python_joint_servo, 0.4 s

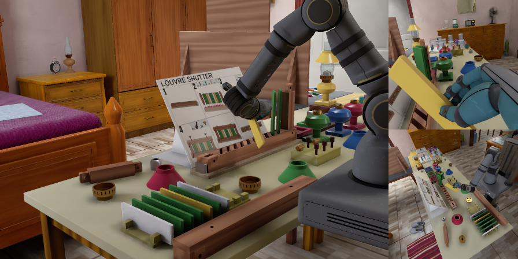R joints -21 26 -10 117 107 -68 19, 486 -108 168, 64 -49 -59, -51 -85 14, 3, tips 13 31 104, 20 47 105, 5 47 105. Torso joints 519. Base. Camera -262 1007 479, 64 -72 -25, -75 -66 -3
arm.servo_j([-0.361, 0.454, -0.168, 2.036, 1.866, -1.191, 0.324])
arm.gripper.move(0.003)
arm.move_thumb(0.013, 0.031, 0.104)
arm.move_index(0.020, 0.047, 0.105)
arm.move_middle(0.005, 0.047, 0.105)
torso.move(0.519)
base.move(0.000, 0.000, 0.000)

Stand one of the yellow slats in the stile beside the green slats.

arm.servo_j([-0.312, 0.657, -0.324, 1.915, 1.699, -1.171, 0.690])
arm.gripper.move(0.000)
arm.move_thumb(0.014, 0.040, 0.101)
arm.move_index(0.019, 0.043, 0.104)
arm.move_middle(0.005, 0.043, 0.103)
